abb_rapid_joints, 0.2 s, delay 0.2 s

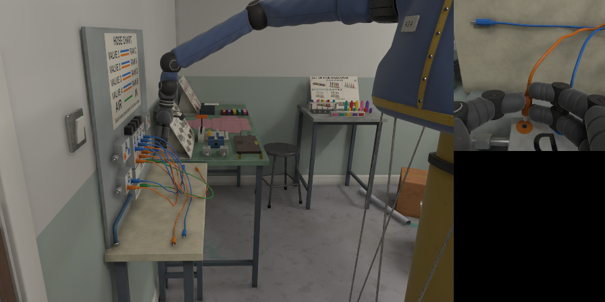R joints 90 63 -118 76 -54 3 26, 804 -701 137, 15 1 -99, 18 98 3, 3, tips 0 -16 160, 15 8 161, -15 10 162. Torso joints 912. Base. Camera 870 772 606, -22 -92 -32, -97 23 1
MoveAbsJ [89.7,63.1,-117.5,76.3,-54.0,3.4,25.8], vmax, fine, tool0;
g_MoveTo 2.6;
Set_thumb [0.0,-16.1,159.9];
Set_index [15.2,8.0,161.5];
Set_middle [-15.2,10.1,162.2];
Set_torso [912.0];
Set_base [0.0,0.0,0.0];

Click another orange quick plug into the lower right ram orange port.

MoveAbsJ [89.3,62.5,-117.1,74.9,-53.6,4.1,25.7], vmax, fine, tool0;
g_MoveTo 0.0;
Set_thumb [0.0,-1.0,150.7];
Set_index [15.2,-4.0,153.5];
Set_middle [-15.2,-4.7,153.9];
